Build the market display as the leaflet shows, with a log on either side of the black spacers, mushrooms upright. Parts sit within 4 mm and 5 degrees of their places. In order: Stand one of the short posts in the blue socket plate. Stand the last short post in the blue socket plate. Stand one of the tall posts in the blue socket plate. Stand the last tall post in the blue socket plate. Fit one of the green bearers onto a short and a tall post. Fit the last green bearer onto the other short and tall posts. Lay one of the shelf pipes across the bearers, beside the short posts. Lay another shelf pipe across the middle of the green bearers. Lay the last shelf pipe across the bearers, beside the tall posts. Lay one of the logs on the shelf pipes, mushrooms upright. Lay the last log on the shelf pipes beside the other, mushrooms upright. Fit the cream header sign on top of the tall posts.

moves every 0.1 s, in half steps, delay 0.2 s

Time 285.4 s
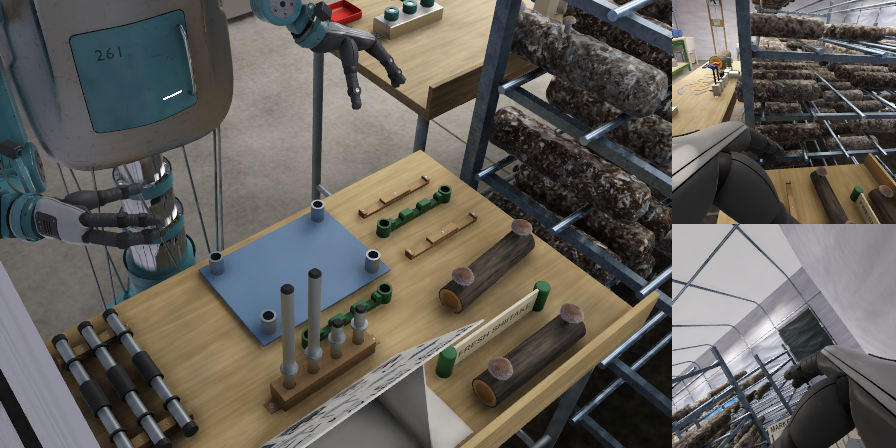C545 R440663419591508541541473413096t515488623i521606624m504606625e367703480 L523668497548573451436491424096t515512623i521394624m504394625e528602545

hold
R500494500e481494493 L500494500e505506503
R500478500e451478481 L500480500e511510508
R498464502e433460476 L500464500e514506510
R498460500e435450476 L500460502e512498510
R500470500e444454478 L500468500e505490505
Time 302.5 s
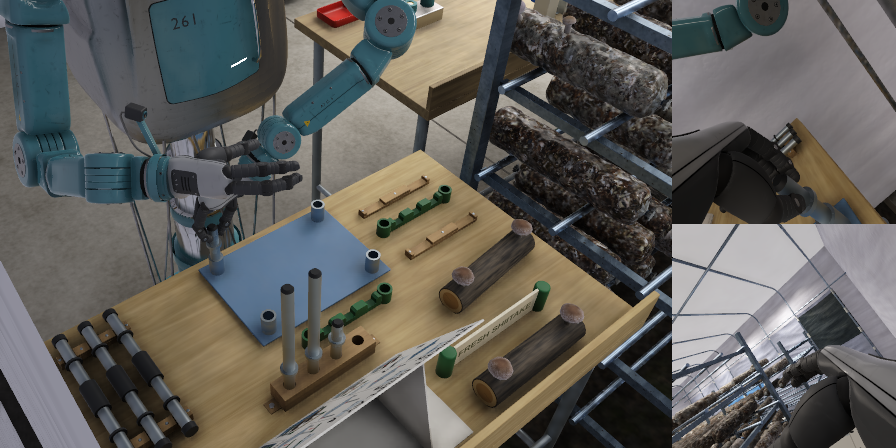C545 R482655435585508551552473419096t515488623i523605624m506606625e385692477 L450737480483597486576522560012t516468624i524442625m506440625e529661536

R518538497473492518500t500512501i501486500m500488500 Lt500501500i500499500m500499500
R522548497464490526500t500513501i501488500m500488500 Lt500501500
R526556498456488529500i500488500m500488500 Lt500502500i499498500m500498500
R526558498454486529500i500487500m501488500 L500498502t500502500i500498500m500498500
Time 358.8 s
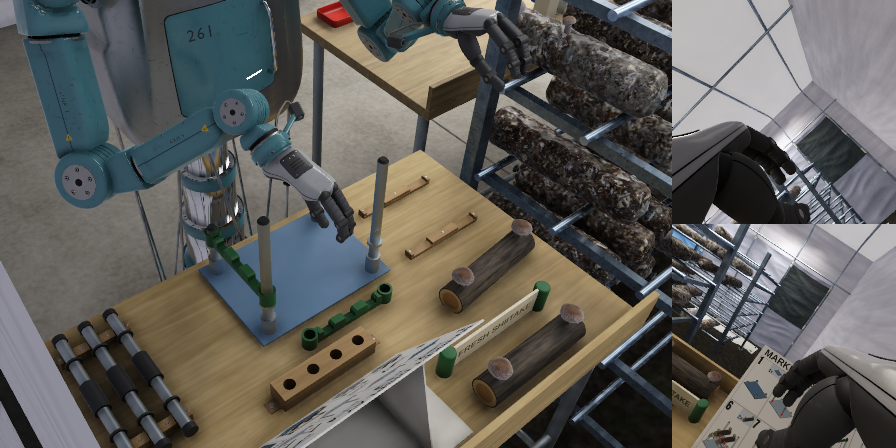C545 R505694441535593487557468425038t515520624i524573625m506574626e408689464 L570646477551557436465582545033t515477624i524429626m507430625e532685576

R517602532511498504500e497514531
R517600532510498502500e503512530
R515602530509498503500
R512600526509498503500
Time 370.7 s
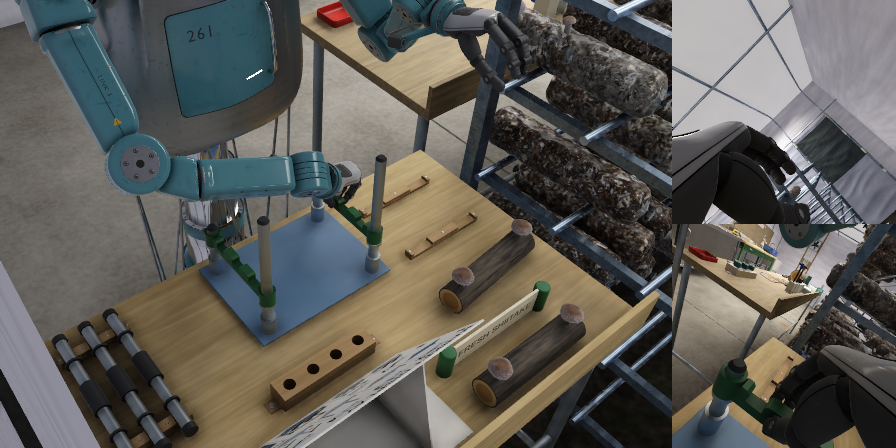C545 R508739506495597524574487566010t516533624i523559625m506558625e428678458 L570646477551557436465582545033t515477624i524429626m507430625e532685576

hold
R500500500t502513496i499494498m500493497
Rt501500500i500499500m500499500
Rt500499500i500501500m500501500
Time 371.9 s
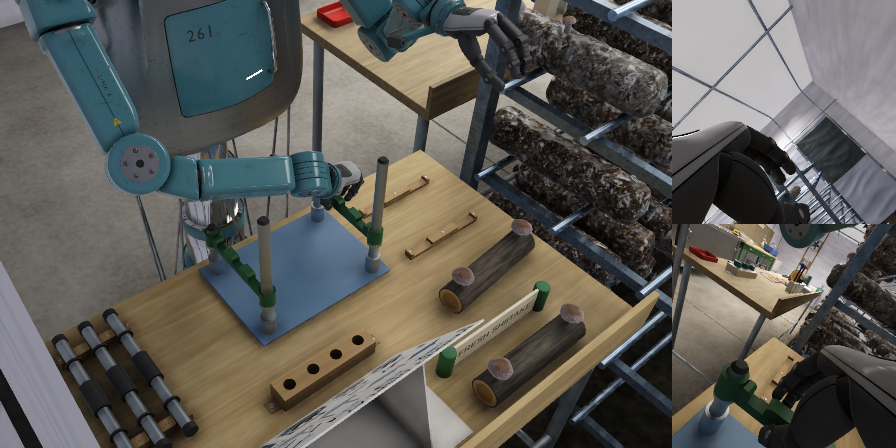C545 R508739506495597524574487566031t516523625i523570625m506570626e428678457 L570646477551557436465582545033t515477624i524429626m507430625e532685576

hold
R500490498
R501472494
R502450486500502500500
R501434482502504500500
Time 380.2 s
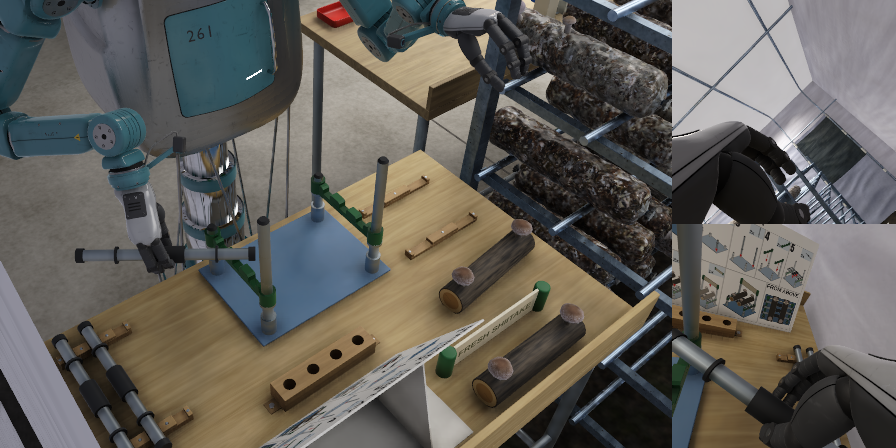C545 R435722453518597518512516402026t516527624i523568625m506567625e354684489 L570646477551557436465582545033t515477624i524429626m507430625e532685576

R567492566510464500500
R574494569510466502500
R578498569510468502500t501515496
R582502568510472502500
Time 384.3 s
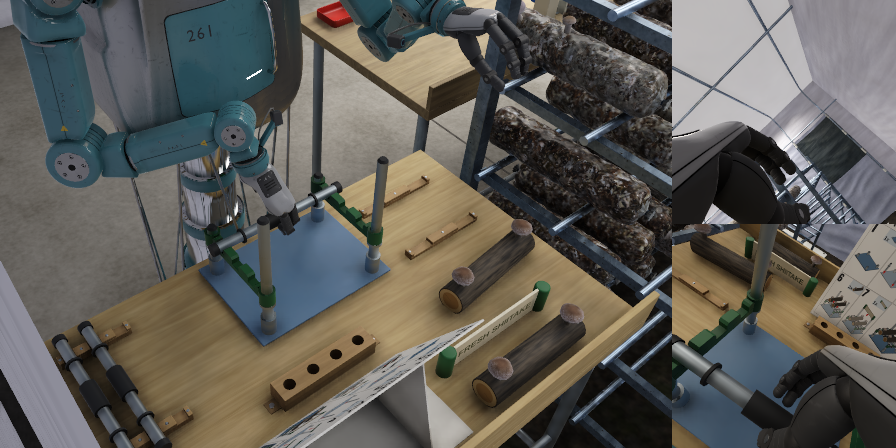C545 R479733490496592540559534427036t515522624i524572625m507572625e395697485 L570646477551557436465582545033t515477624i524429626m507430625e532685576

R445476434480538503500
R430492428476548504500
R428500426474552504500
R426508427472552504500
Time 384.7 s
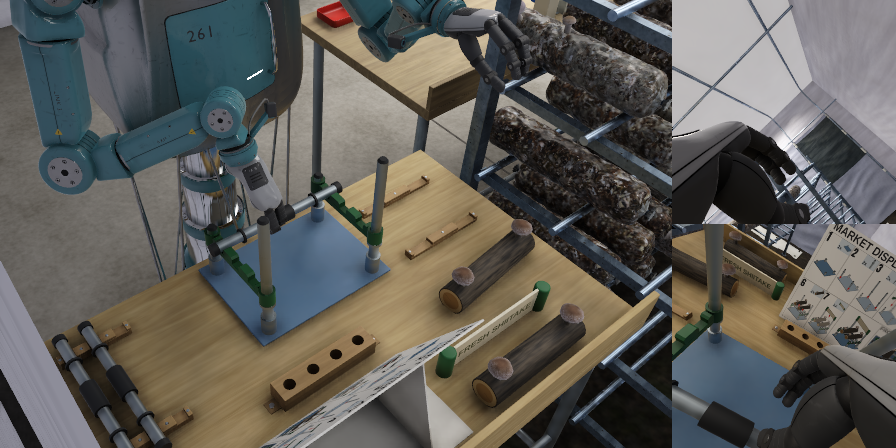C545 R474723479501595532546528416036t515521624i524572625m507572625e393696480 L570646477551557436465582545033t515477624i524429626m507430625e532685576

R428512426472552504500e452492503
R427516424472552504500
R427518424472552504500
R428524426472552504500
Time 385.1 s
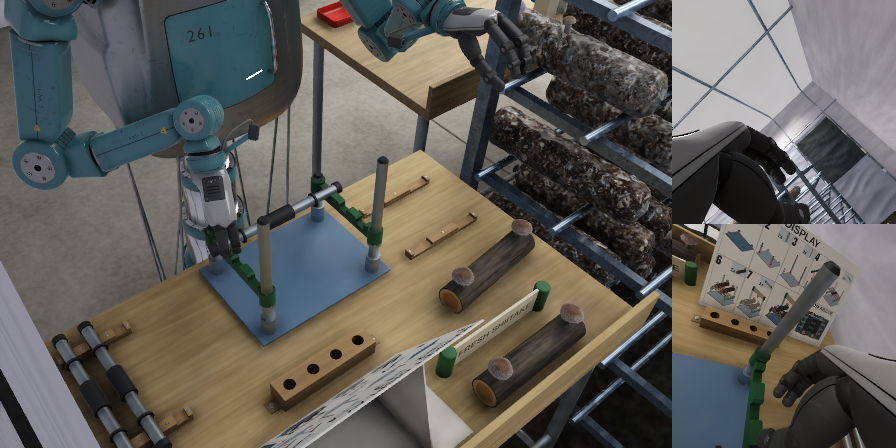C545 R459724462507599512511511401036t515521624i524572625m507572625e382695482 L570646477551557436465582545033t515477624i524429626m507430625e532685576

R430528428474552504500e479496505
R430530428474550504500e490500512
R432532426472550504500
R432538428474550504500
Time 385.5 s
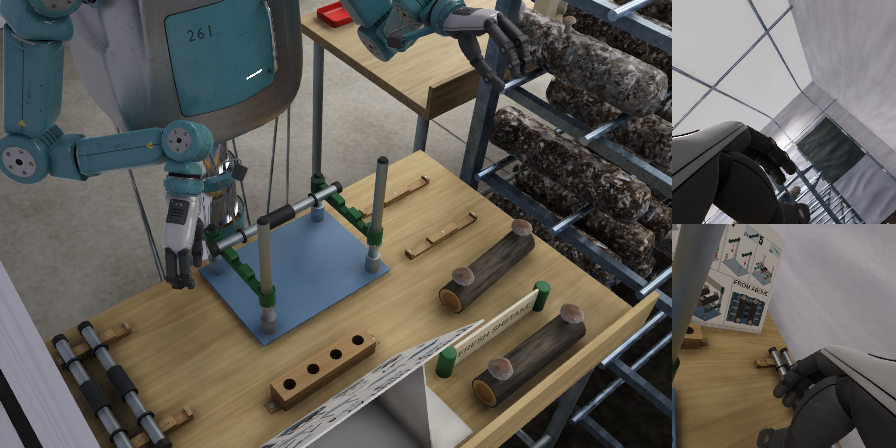C545 R441730443504599488468490406036t515521624i524572625m507572625e375694484 L570646477551557436465582545033t515477624i524429626m507430625e532685576

R434540429474550504500
R439542433476546504500
R446542438478540503500
R463538455486528502500
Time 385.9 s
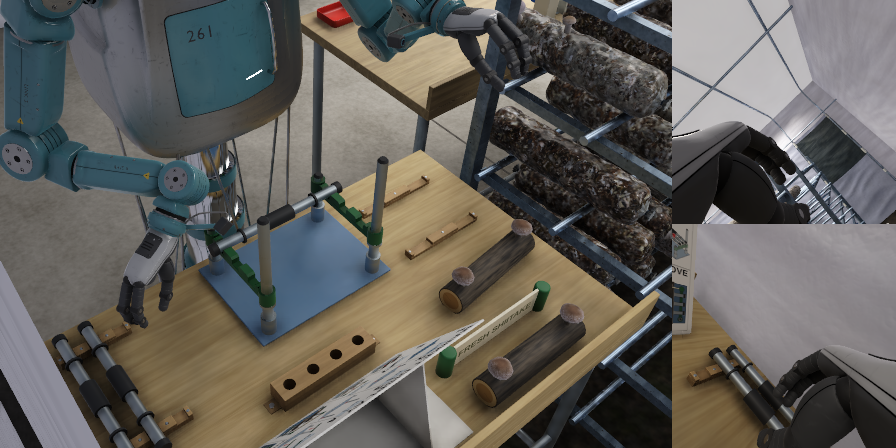C545 R428737429495596472440475424036t515521624i524572625m507572625e376694486 L570646477551557436465582545033t515477624i524429626m507430625e532685576

R480532473492514501500e514500488
R494520487
R497506496
hold
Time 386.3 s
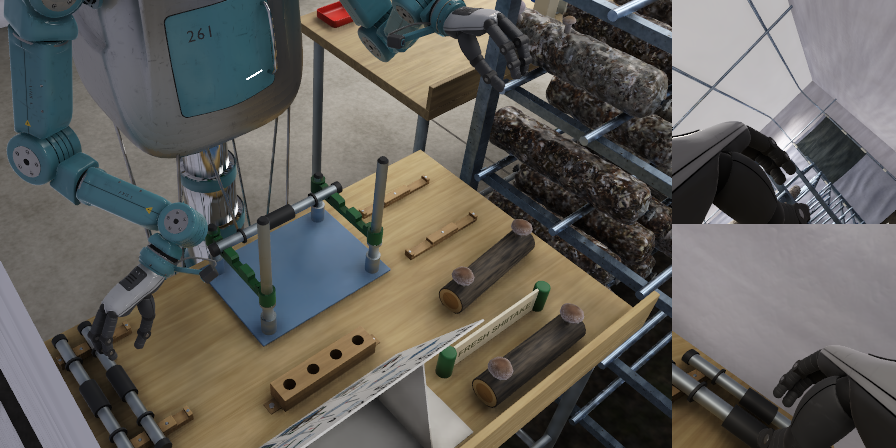C545 R420745419487592463426466441036t515521624i524572625m507572625e381695484 L570646477551557436465582545033t515477624i524429626m507430625e532685576

hold
R497522492
R493542483
R493552479 L500500500
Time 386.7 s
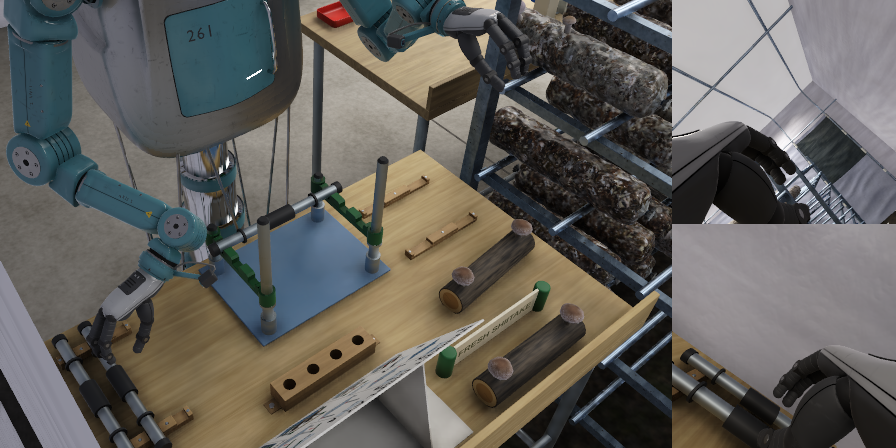C545 R419746418487592463426466442036t515521624i524572625m507572625e381695484 L570646477551557436465582545033t515477624i524429626m507430625e532685576

R493552479
R493542483
R496530488
hold
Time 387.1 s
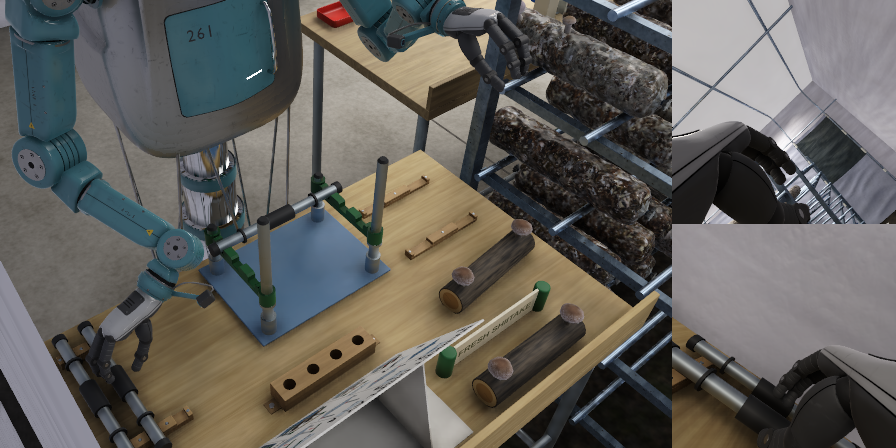C545 R418757414486592463426465442036t515521624i524572625m507572625e385695482 L570646477551557436465582545033t515477624i524429626m507430625e532685576

R500504498
R500500500
hold
Rt500503500i500498500m500497500
Rt500505500i500496500m500495500
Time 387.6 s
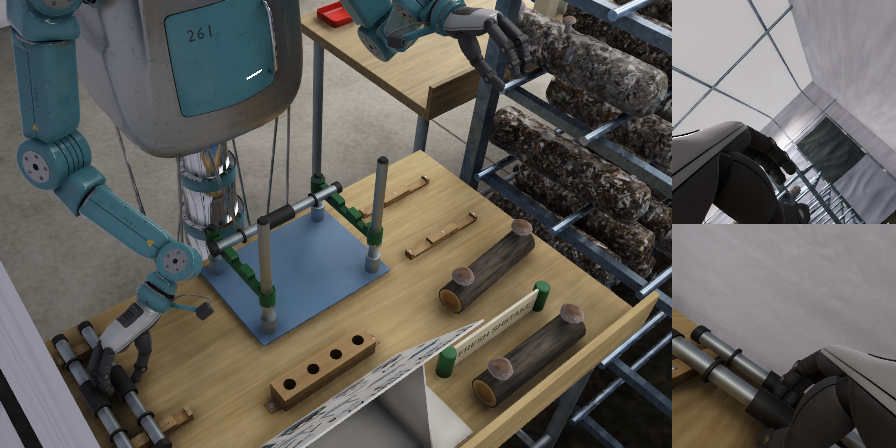C545 R417759413487592463426466442036t515521624i524572625m507572625e386695481 L570646477551557436465582545033t515477624i524429626m507430625e532685576

Rt500505500m500495500
Rt500504500i500496500m500496500
Rt499500500i500501500m500499500
Rt500510497i500496499m499495498
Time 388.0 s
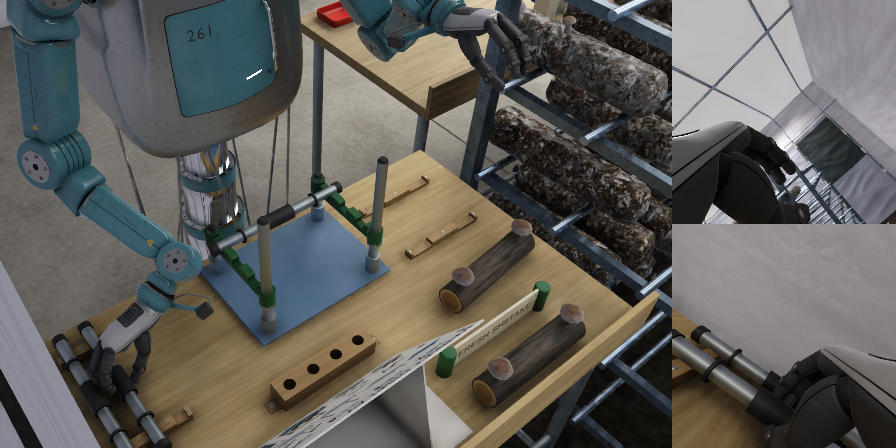C545 R417759413487592463426466442028t515525625i524568625m507568626e386695481 L570646477551557436465582545033t515477624i524429626m507430625e532685576

Rt502520494i499492498m499490496
Rt502524492i499489497m499488495
R500496500t502521493
R500478500t502521493
R500458500t502521494
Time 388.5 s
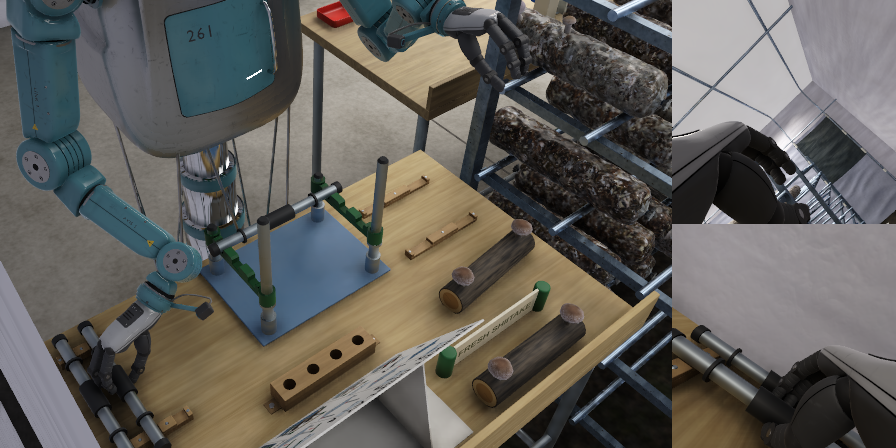C545 R417759413487592463426466441024t515528624i524567625m506567625e386695482 L570646477551557436465582545033t515477624i524429626m507430625e532685576

R504436499500498500500t502520494m500489496e473494494
R508422501502494498500t502519494i499491498
R524414500503482495500t502518495i499492498m500490497
R541414502503472495500t501517495i499493498m500491497
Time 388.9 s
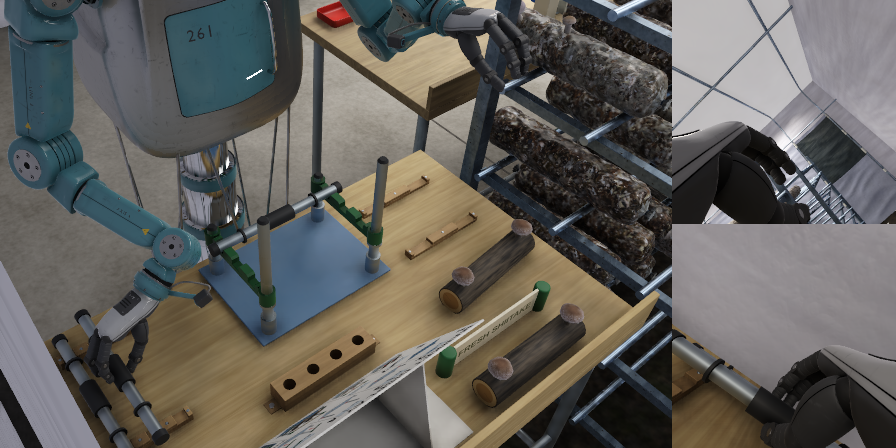C545 R418749413487592463427466441024t515528624i524567625m506567625e382695481 L570646477551557436465582545033t515477624i524429626m507430625e532685576

R552414506503466495500t501516496
R554416506505464493500t501515496i499494499m499492497e478488475
R554416508505464493500t501514496e481486471
R552418510507464493500m499493497e489488469
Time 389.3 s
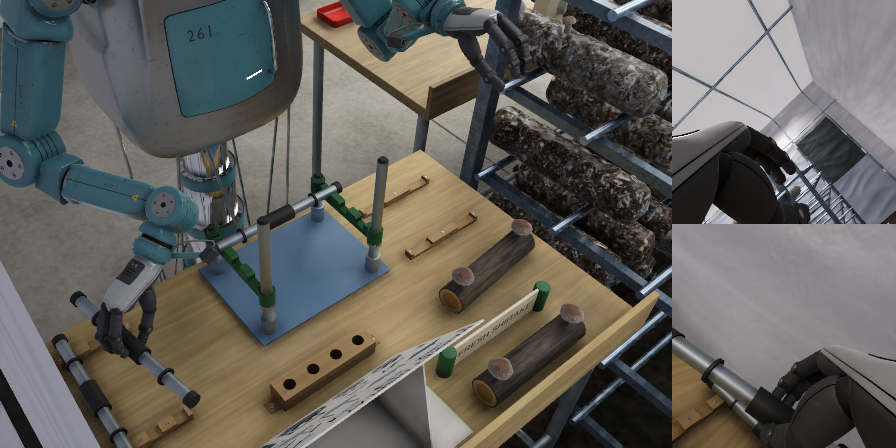C545 R427731414499593464440471426025t515527624i524567625m507567625e376693480 L570646477551557436465582545033t515477624i524429626m507430625e532685576

R553420516507462495500t501513497e496490472
R553422518507462495500i499495499m500493498e502490471
R552422522507464495500e510492470
R553424526509464493500e515492467
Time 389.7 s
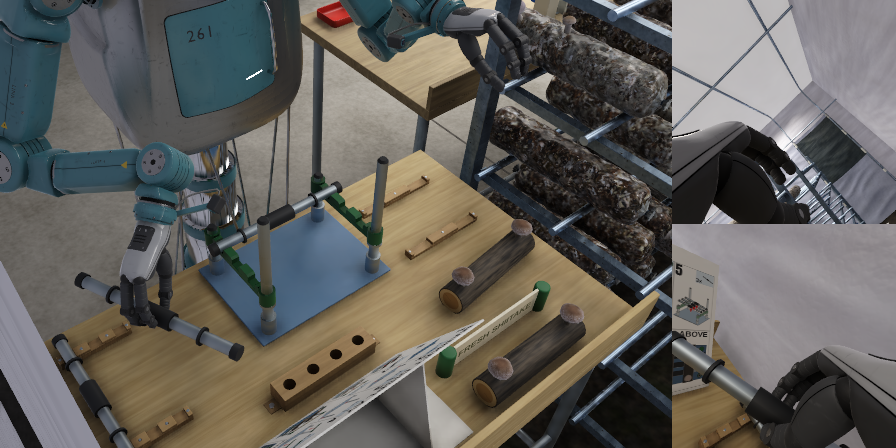C545 R439714417512595471461477411025t515527624i524567625m506567625e374690473 L570646477551557436465582545033t515477624i524429626m507430625e532685576

R551426530511464492500t501512497
R550428533511464494500m500494498
R551432539509464495500t500511497
R553436542509464495500
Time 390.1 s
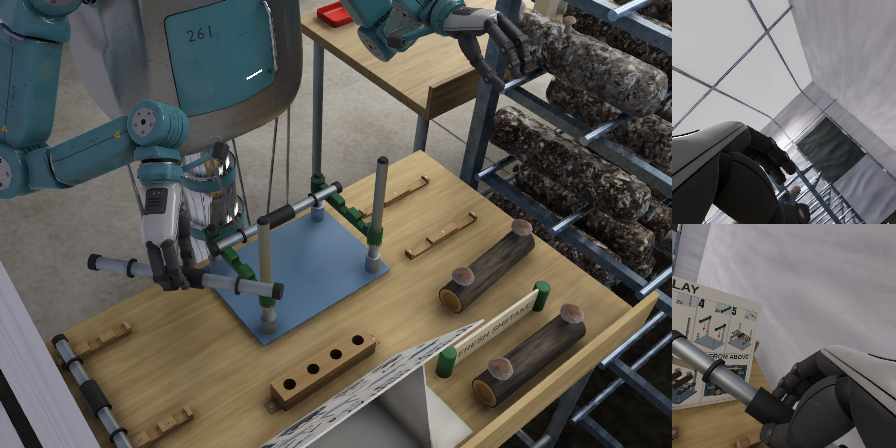C545 R450698423523596482485485402025t515527624i523567625m506567626e377689467 L570646477551557436465582545033t515477624i524429626m507430625e532685576

R554444548512464496500i500496499
R555450552512464496500e557494475
R556460560512464496500e556494481
R557470566510464498500e559500491
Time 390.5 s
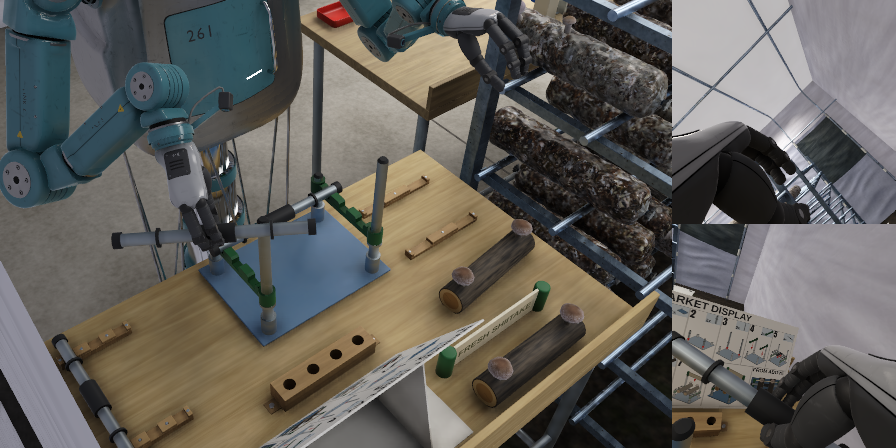C545 R463685435529596498515493401025t515527624i524567625m506567626e390688460 L570646477551557436465582545033t515477624i524429626m507430625e532685576

R558486574510464500500e557502501
R559502580509464503500e552504510
R558522584509466505500e542508522
R554538585507470505500e531512528
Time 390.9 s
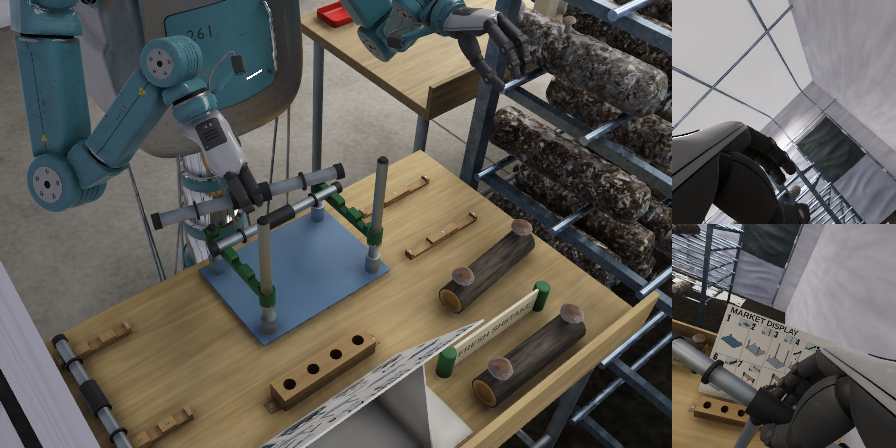C545 R474681448528595510537499407025t515527624i524567625m506567626e399688459 L570646477551557436465582545033t515477624i524429626m507430625e532685576

R545554580507476507500
R538568573507480509500
R528582562505484509500
R521590555505488509500
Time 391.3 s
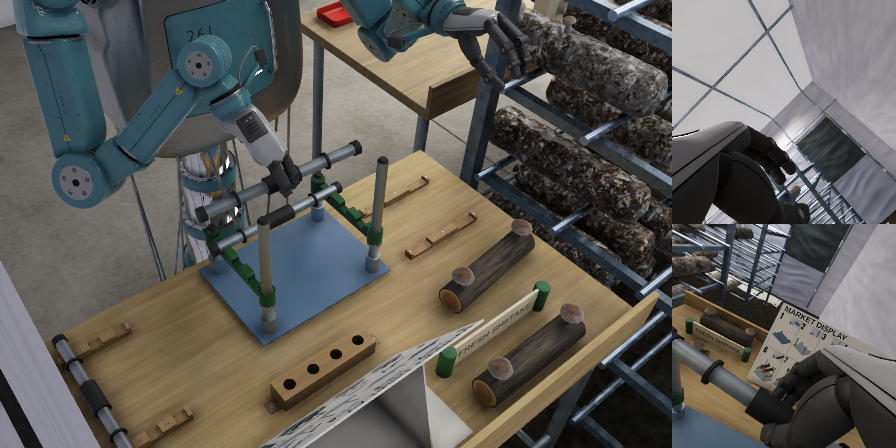C545 R484690466520596520555506417025t515527624i524567625m506567626e406690464 L570646477551557436465582545033t515477624i524429626m507430625e532685576

R513596545505492509500
R508600535504494510500
R500598528503496508500e474508518
R497590521503498508500e478506514
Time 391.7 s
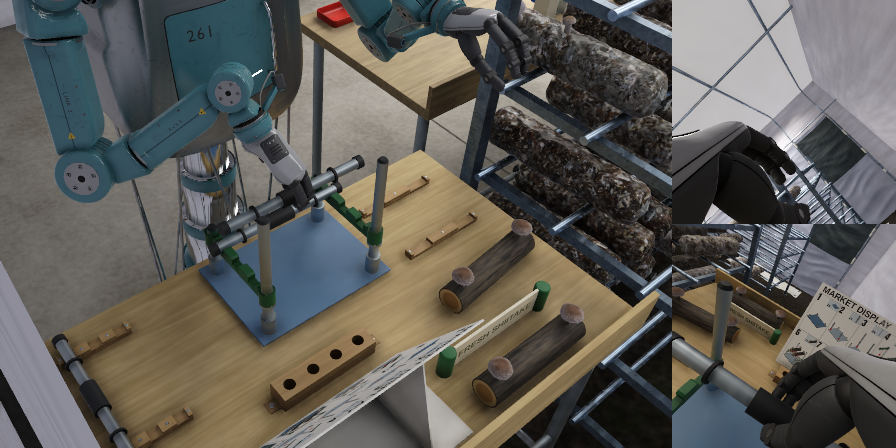C545 R488713478510596525561514422025t515527624i524567625m506567626e402694473 L570646477551557436465582545033t515477624i524429626m507430625e532685576

R498568512e483504511
R499546506
R500522502
R500506500
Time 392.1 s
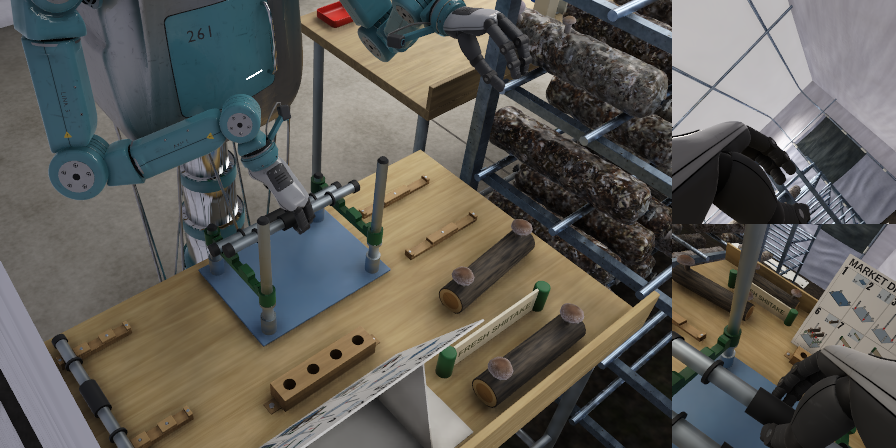C545 R488727481506596527562517423025t515527624i524567625m506567626e399695476 L570646477551557436465582545033t515477624i524429626m507430625e532685576

hold
hold
R498508498500502500500t502511497i499495498
R498520498
R498528500502502500500
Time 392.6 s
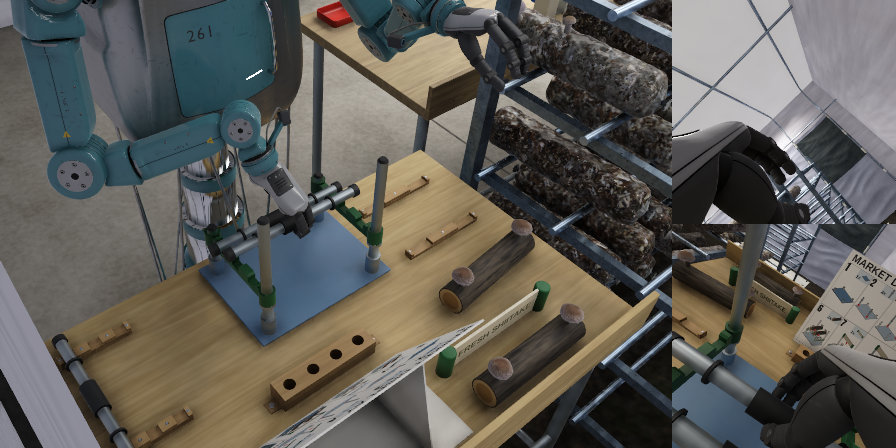C545 R488729481506596527561517423025t515527624i524567625m506567626e398695476 L570646477551557436465582545033t515477624i524429626m507430625e532685576

R500528500t501513497i499494499m500492497
R500524500t501515496i499492499
R500516500t501516495i499492498m499491496
Rt501516496
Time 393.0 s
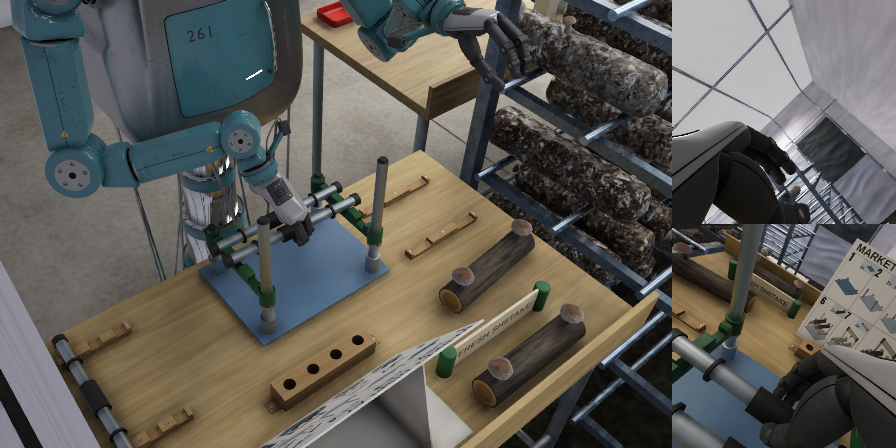C545 R488735481507596527561518422025t516527624i523567625m507567626e397695477 L570646477551557436465582545033t515477624i524429626m507430625e532685576

Rt501515496
hold
hold
R500500500t501508498i500497499m500496498
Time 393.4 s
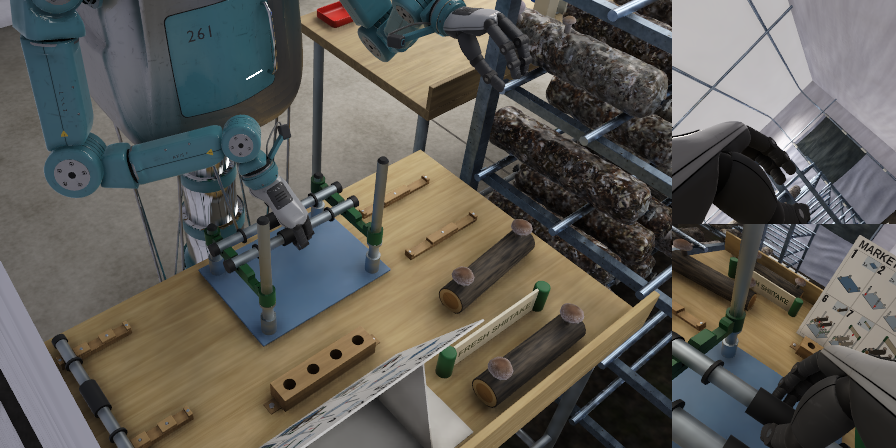C545 R488737481507596527561518423025t515527624i523567625m506567625e397695478 L570646477551557436465582545033t515477624i524429626m507430625e532685576

Rt501500500i500500501m500499500
Rt500499500i500501500m500501500
Rt500498500i500501500m500501500
Rt500498500i500502500m500502500
Rt500498500i500503500m500503500
Rt500498500
Rt500498500i500501500m500502500
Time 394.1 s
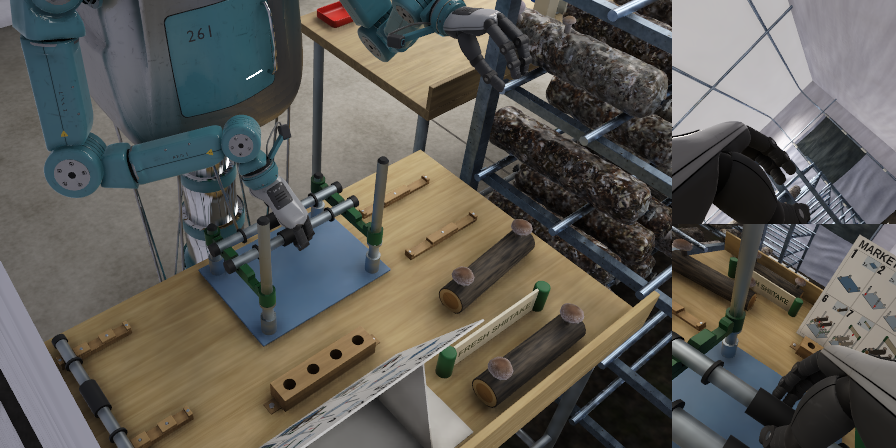C545 R488737481507596527561518422030t515525624i523569625m506569626e397695478 L570646477551557436465582545033t515477624i524429626m507430625e532685576

Rt500498500
hold
R498490498i500501500
R497470492
R494448485498502500500
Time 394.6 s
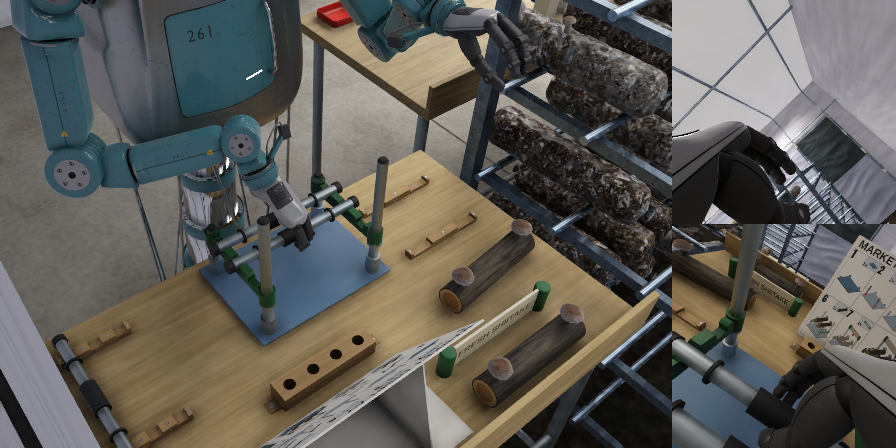C545 R488737481507596527561518422035t515522624i523571625m506572626e397695478 L570646477551557436465582545033t515477624i524429626m507430625e532685576

R486432478498504500500e503494479
R462440476496518501500e484496488
R427466473490538502500e453502509
R403490473488552502500
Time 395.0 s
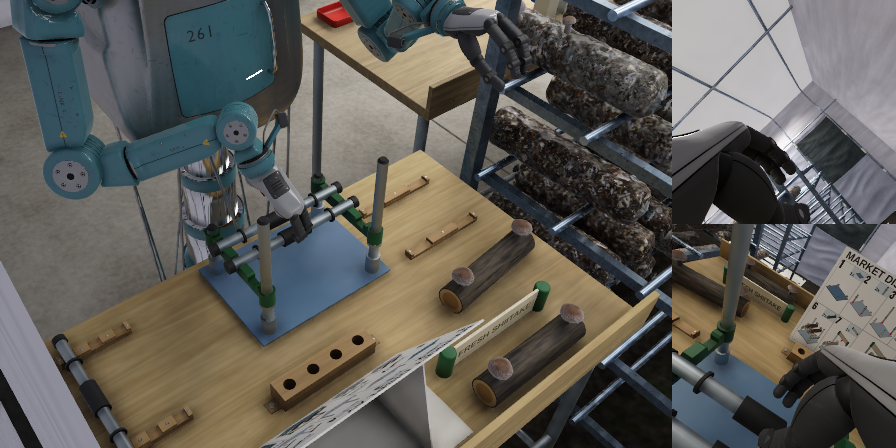C545 R486727479507596526559517421035t515522624i523572625m506572626e397695475 L570646477551557436465582545033t515477624i524429626m507430625e532685576

R396500468486556502500
R397506459486556504500
R399512451486556504500e432488521
R404516444486554504500e439486514
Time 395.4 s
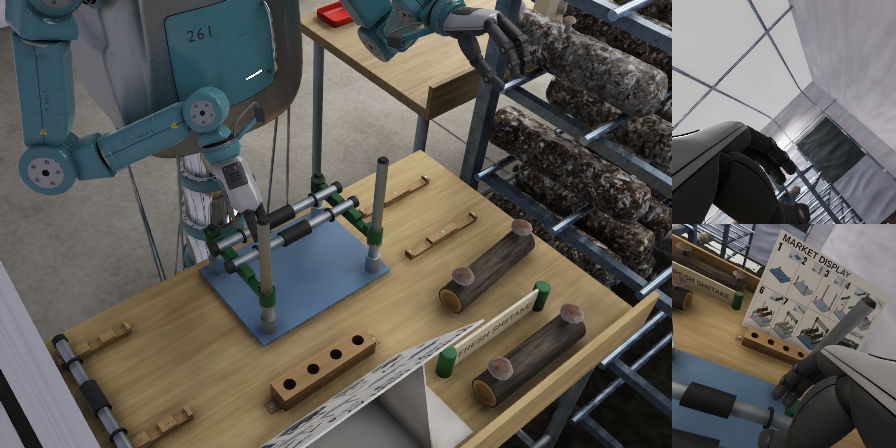C545 R466723471514598514526510404035t515522624i523572625m506572626e381694481 L570646477551557436465582545033t515477624i524429626m507430625e532685576

R409518437486552504500e445484511
R413522433486550504500e453484507
R418524428486546504500e460484502
R423524423488544502500e467488499
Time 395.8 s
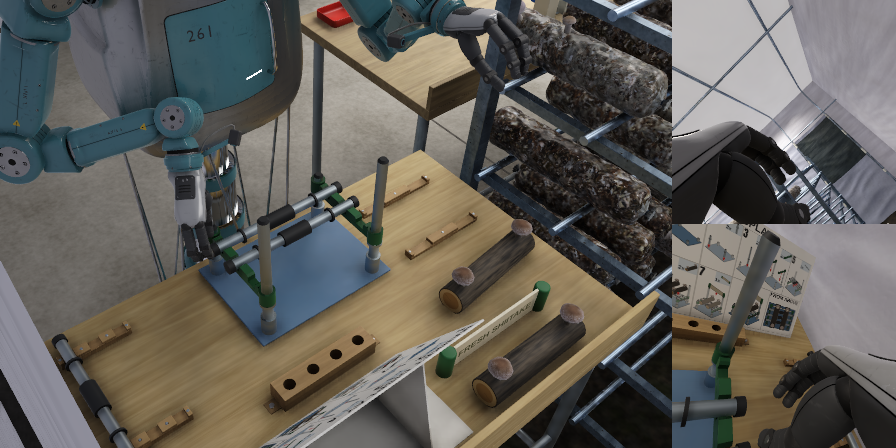C545 R446726458515599499487501401035t515522624i523572625m506572626e369691483 L570646477551557436465582545033t515477624i524429626m507430625e532685576

R429524420488542502500e477490497
R433528419488542504500e487492494
R434528417490540504500
R436528415490538502500
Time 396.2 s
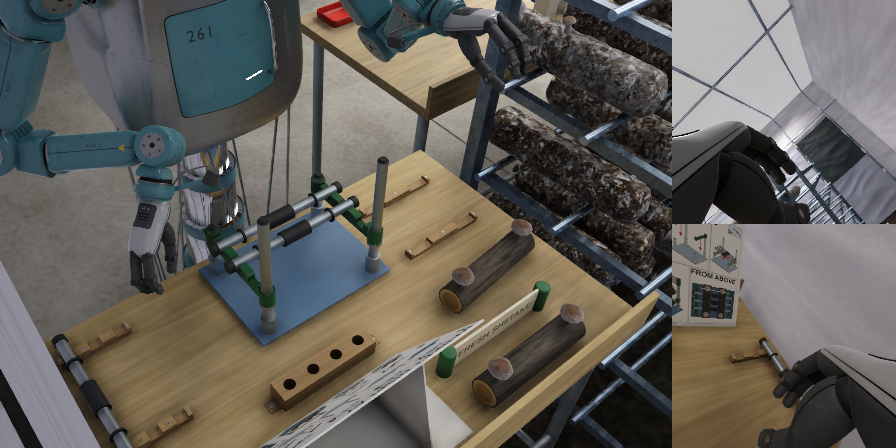C545 R431730443512599488460493409035t515522624i523572625m506572626e364689483 L570646477551557436465582545033t515477624i524429626m507430625e532685576

R438528413490538502500
R442530414490536502500e511502480
R447532417490532502500e516502475
R457532434492526501500e517502479
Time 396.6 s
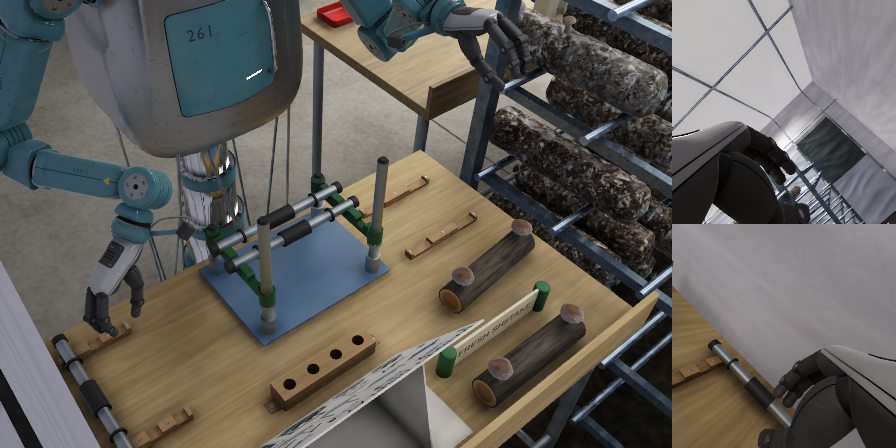C545 R417736424505598479435487425035t515522624i523572625m506572626e363688481 L570646477551557436465582545033t515477624i524429626m507430625e532685576

R475532457496514501500e518504487
R491524479498506500500
R497512492
R500502498
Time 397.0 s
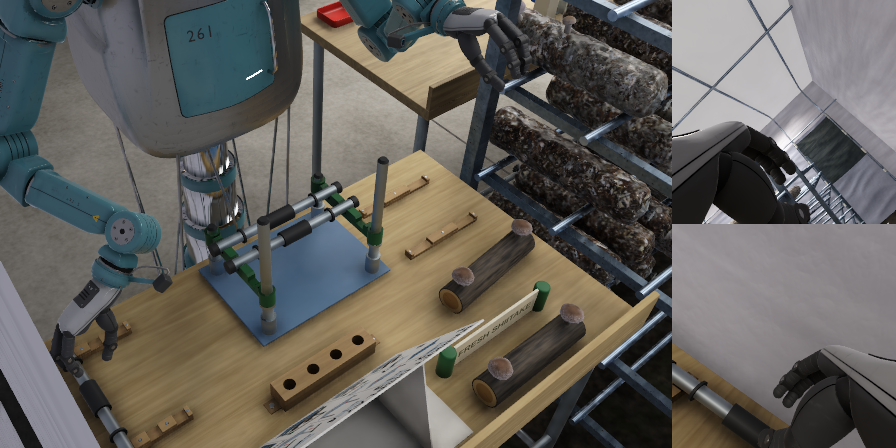C545 R408743410500596474423483439035t515522624i523572625m506572626e367689477 L570646477551557436465582545033t515477624i524429626m507430625e532685576

hold
hold
R499522494
R500544488
R500556484
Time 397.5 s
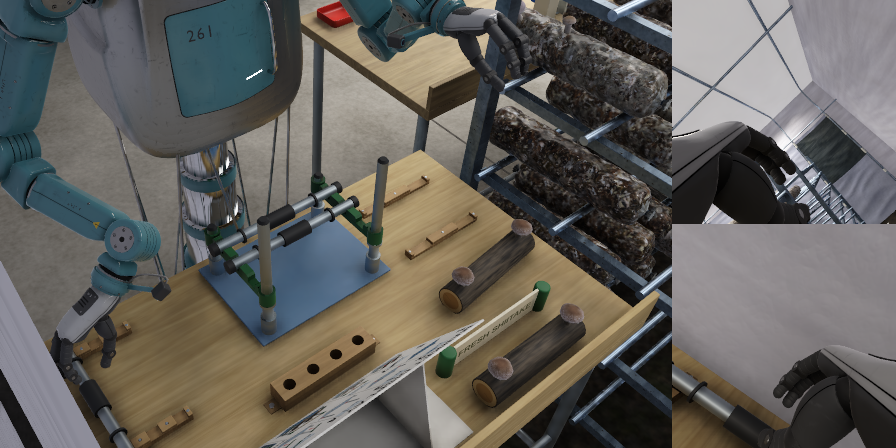C545 R408745409500596473422483439035t515522624i523572625m506572626e367689476 L570646477551557436465582545033t515477624i524429626m507430625e532685576

R500554486
R500544488
R501530492
R499516496
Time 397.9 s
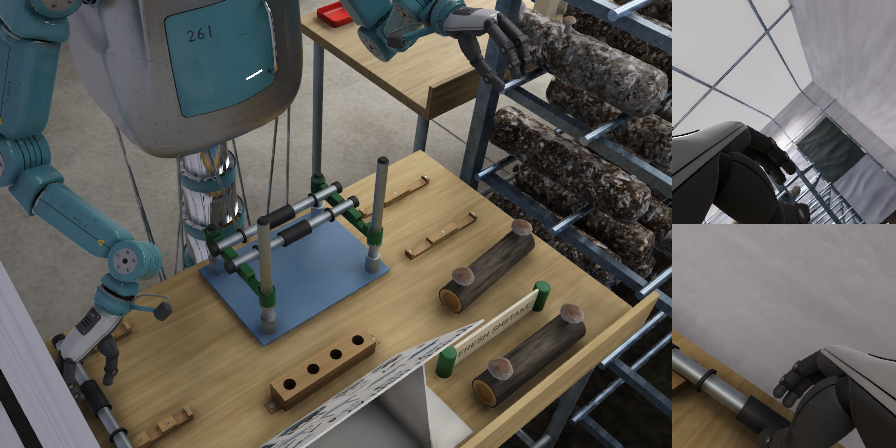C545 R408755406500596473422483439035t515522624i523572625m506572626e372691476 L570646477551557436465582545033t515477624i524429626m507430625e532685576

hold
hold
hold
Rt501505500i501495500m500494500
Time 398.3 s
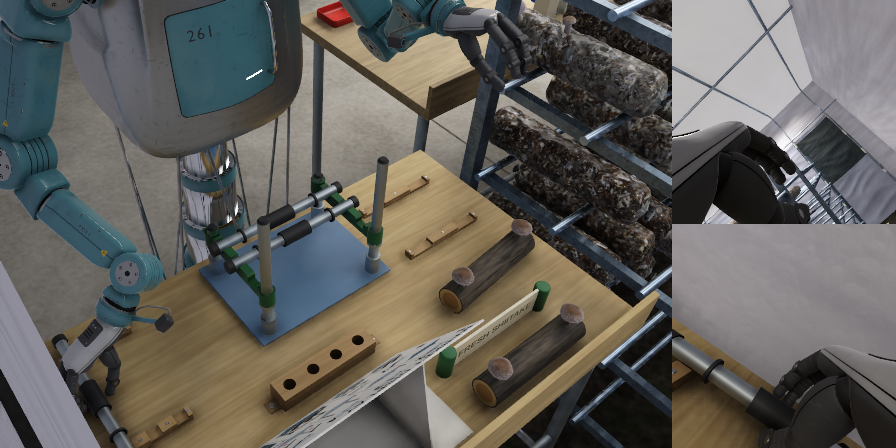C545 R408760405500596473422483439035t515522624i523572625m506572626e374691476 L570646477551557436465582545033t515477624i524429626m507430625e532685576

hold
Ri500495500m500495500
Rt500499500i499500500m500499499
Rt501510498i499496499m500495498
Rt502520494i499491497m500490496
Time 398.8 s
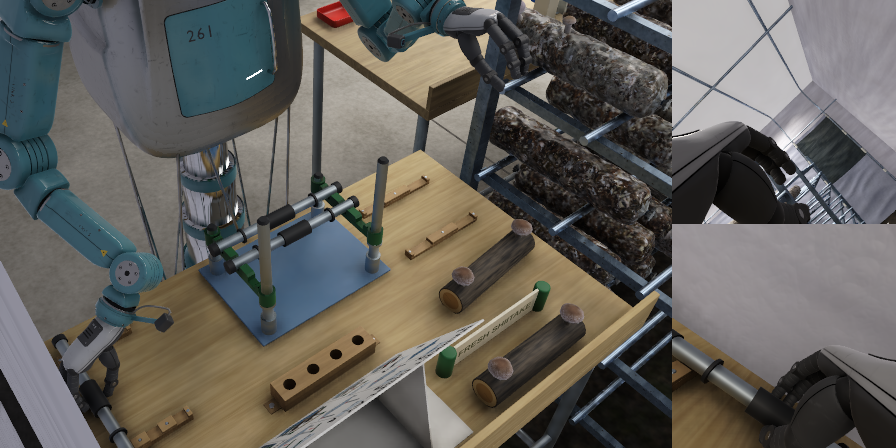C545 R408759405500596473422483439028t515525624i524568626m506567626e374691476 L570646477551557436465582545033t515477624i524429626m507430625e532685576

R500488500t502524493i499489497m500488496
R502466500t502521493e485492492
R502444500500498500500
R502426502t501519494i499491498m499490496
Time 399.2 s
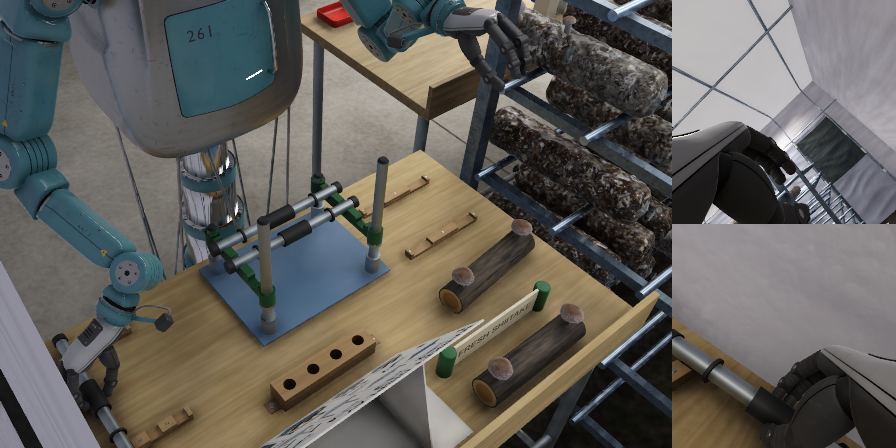C545 R408759405500596473422483439025t515527624i524567625m507566625e374691476 L570646477551557436465582545033t515477624i524429626m507430625e532685576

R509420517504494499500t501518495
R521426541508486499500t501516496i499492498m499491497
R530440564512476496500t501515496
R541454581515470496500t501514496i499493498m500492497e466488513
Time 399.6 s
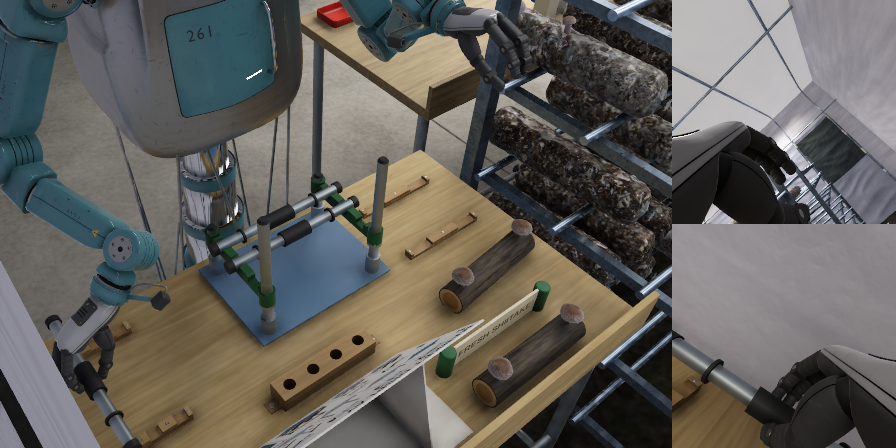C545 R409745407501597474424484437024t515527624i524567625m506566625e368689475 L570646477551557436465582545033t515477624i524429626m507430625e532685576

R544464590515466496500t500513497i499494499m500493498e470488513
R545468592515464494500t500512497e472490516
R543470593513462494500i500495499e474490518
R543470593511462494500t501511497m500494497e480492515
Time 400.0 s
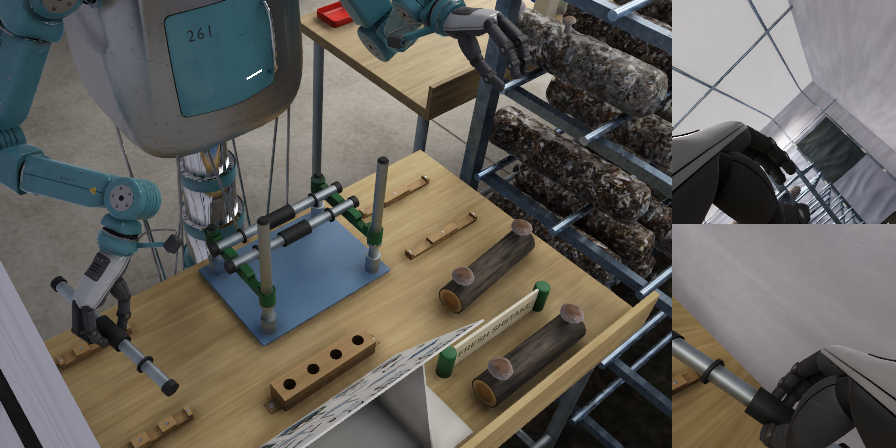C545 R417734423508598484438493422025t515527624i524567625m506566625e361686478 L570646477551557436465582545033t515477624i524429626m507430625e532685576

R544472588509462495500t501510498i500496499m500494498e484494513
R544474584507462495500m500495498e489496510
R547476578507462495500e497500505
R549480569507462495500
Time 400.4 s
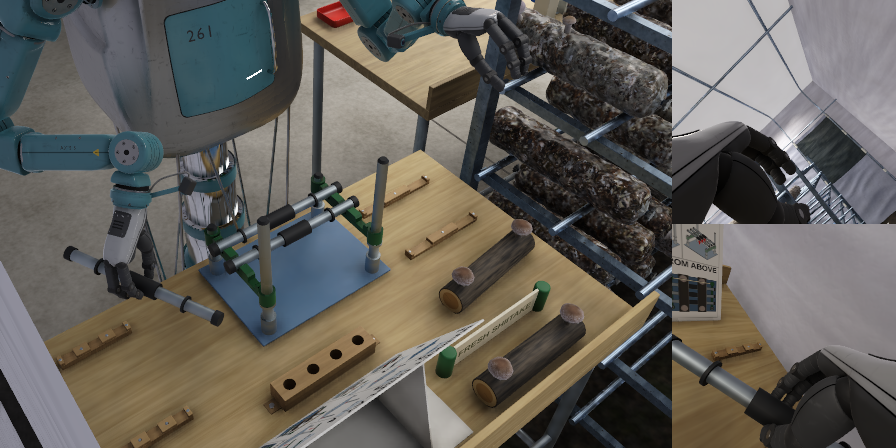C545 R426728443514599496462502408025t515526624i524566626m507566625e357685482 L570646477551557436465582545033t515477624i524429626m507430625e532685576

R556484558507462495500t500510498
R562488549507462495500
R565492540508460497500
R570496532508460497500t501509498i499497499e543518477
